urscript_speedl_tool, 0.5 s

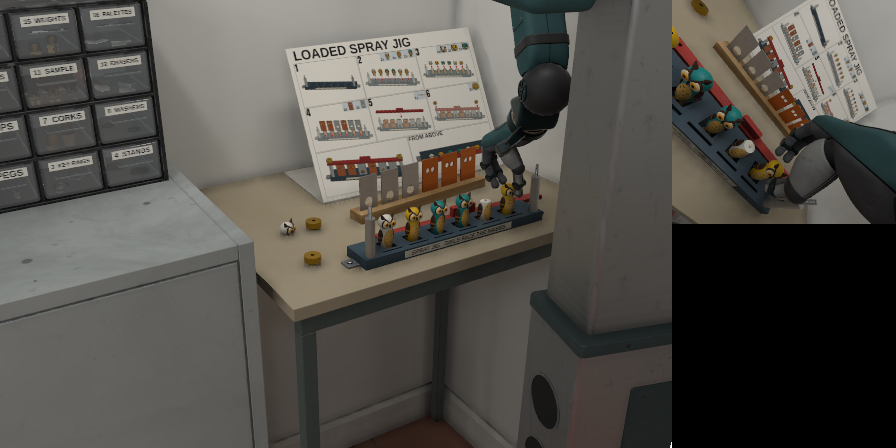R 286 480 1191, 24 96 16, -45 -3 89, 35, tips 14 21 125, 24 71 126, 6 72 125. Base. Camera 551, -1 42 91, 100 2 0

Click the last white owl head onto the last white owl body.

speedl(in_tool([0.002, 0.007, -0.043, -0.01, 0.01, -0.02]), a=5)
rq_move(166)
set_thumb([0.000, 0.006, 0.000])
set_index([0.000, -0.003, 0.000])
set_middle([0.000, -0.002, 0.000])
set_base([0.000, 0.000, 0.000])
